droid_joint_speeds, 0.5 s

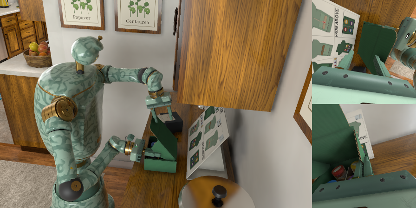R joints 40 45 -67 133 -11 -91 110, 523 -171 93, 100 0 -9, 0 -100 -5, 2. L joints 106 -7 -70 72 125 -137 39, 529 -84 236, 29 1 -96, -96 -5 -29, 60. Torso joints 312. Base. Camera 632 -1122 859, -12 88 -47, 99 16 4

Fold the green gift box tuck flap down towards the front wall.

[0.00, 0.00, 0.00, 0.00, 0.00, 0.00, 0.00, 1.00, -0.17, -0.01, -0.08, 0.01, 0.10, 0.06, -0.03, 0.45, 0.000, 0.000, 0.000, 0.000]
